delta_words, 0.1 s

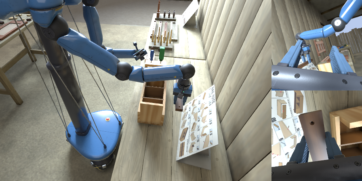R 248 753 683, -1 100 0, -98 -1 18, 39. L 34 677 1058, 8 -50 -86, -84 43 -33, 65. Base. Camera 993, 0 69 72, 100 1 0

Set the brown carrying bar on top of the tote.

R left 6 up 5 away 3 tipaway 0 close 10 L left 6 up 3 away 2 tipaway 0 B460509502
